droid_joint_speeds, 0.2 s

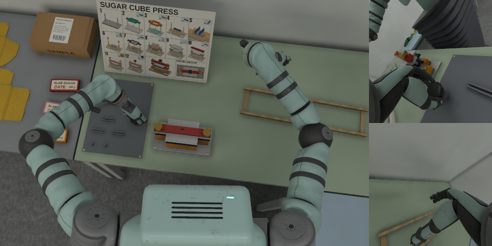R joints 69 37 -43 75 152 143 -142, 616 -255 199, 0 0 -100, 44 -90 0, 81, tips 12 -11 103, 20 89 104, 6 90 105. L joints 63 60 -73 83 143 -80 -71, 452 222 57, 1 0 -100, 45 89 1, 36, tips 13 -14 104, 20 -63 105, 5 -63 105. Torso joints 263. Base. Camera 83 21 1234, 29 1 -96, 4 -100 0

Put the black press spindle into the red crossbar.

[0.00, 0.00, 0.00, 0.00, 0.00, 0.00, 0.00, 0.00, 0.000, 0.000, 0.000, 0.000, 0.000, 0.000, 0.000, 0.000, 0.000, 0.00, 0.00, 0.00, 0.00, 0.00, 0.00, 0.00, 0.74, 0.000, 0.000, 0.000, -0.002, 0.012, -0.002, 0.000, 0.006, -0.002, 0.000, 0.000, 0.000, 0.00]
